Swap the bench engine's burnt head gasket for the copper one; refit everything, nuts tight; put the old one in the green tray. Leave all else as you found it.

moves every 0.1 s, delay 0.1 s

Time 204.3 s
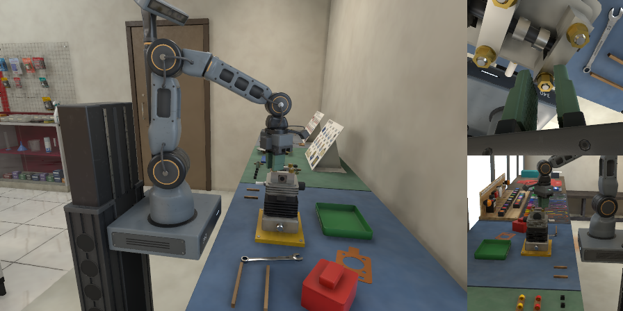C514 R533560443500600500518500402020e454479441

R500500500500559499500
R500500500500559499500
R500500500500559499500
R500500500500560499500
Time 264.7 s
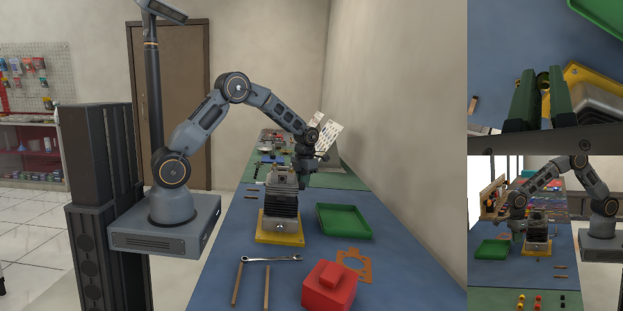C514 R567596485500600500542500409012e501500460

R499551500500508500500
R500537500
R500521500501501499513
R499508499
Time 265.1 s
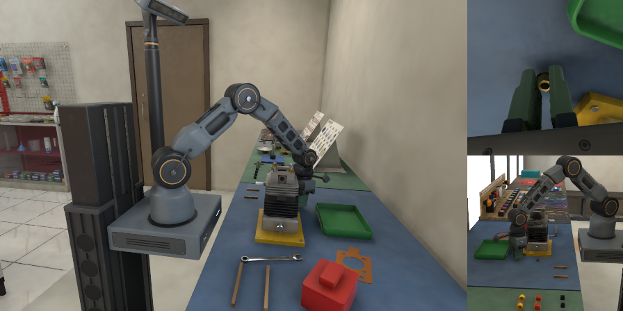C514 R567613484500600500535500406012e507506462

R499502499500500500500
hold
hold
hold
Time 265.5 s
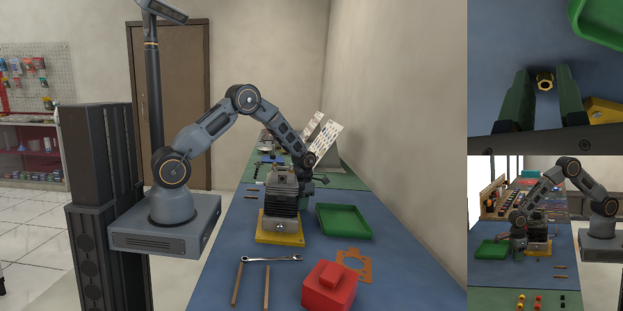C514 R567613484500600500535500406025e507507462

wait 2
R500484500500502500500
R500466500500504500500
R500453500500507500500
R500449499500510500500
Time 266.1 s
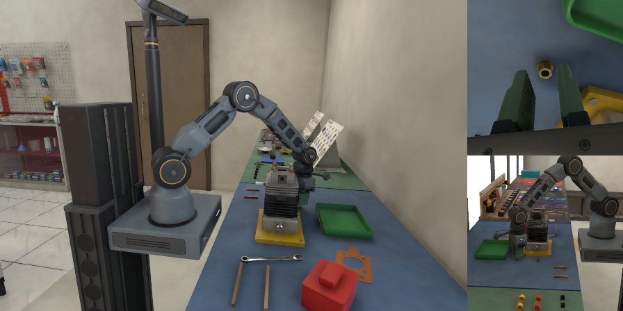C514 R567604484500600500531500405025e502501460

R501447497500516500500
R502448494500522500500
R505451489500531500500
R506454484500539500503
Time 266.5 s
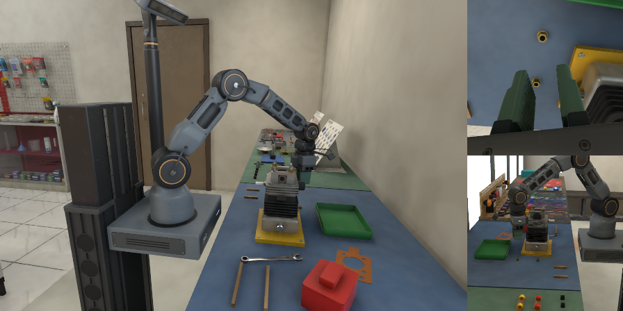C514 R568581483500600500505500400025e495494456

R503459478500545500500
R497464474500548500500
R489470470500549499500
R483474468500550499500
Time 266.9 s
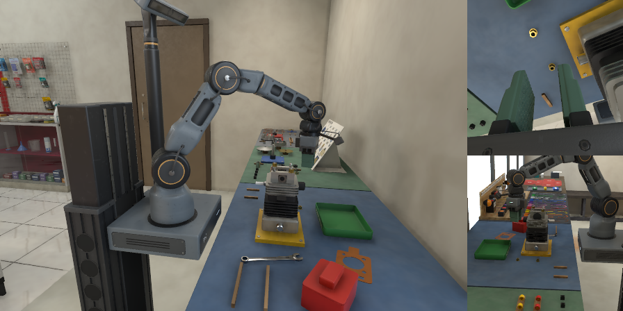C514 R567563471500600500434500424028e488489450

R478476465500550500500
R476478464500550500500
R475481464500550500500
R474483465500550500500
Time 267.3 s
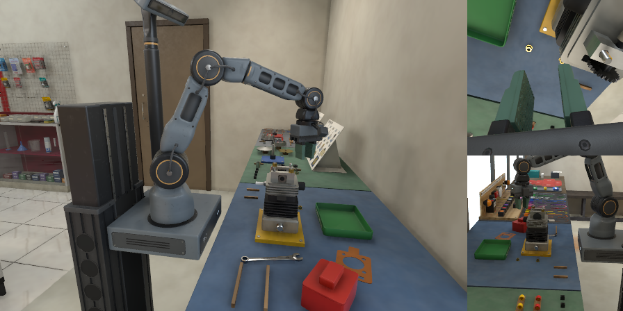C514 R557553456501600500401501489028e475483444

R475487466500550500500
R477492469500550500500
R482503475500550500500
R487512482500547500500
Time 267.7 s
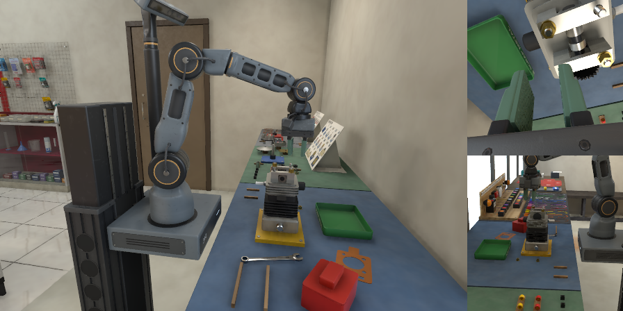C514 R548550444501600500414500551028e465480441

R494511490499529500500
R498504497499511500500
hold
R500500500
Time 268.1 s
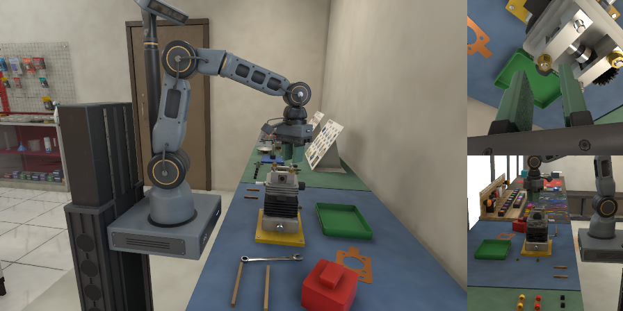C514 R546553441501600500438501578028e464480441

R500502500500499500496
R500510499500500500500
R500518499
R500519499500501500500
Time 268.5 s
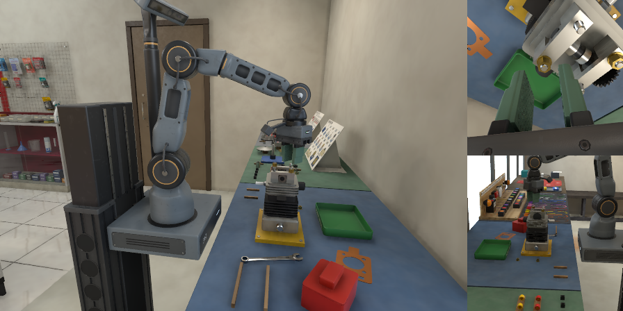C514 R546557441500600500437501578028e465480441

R500514499
R500506500
hold
R500500500
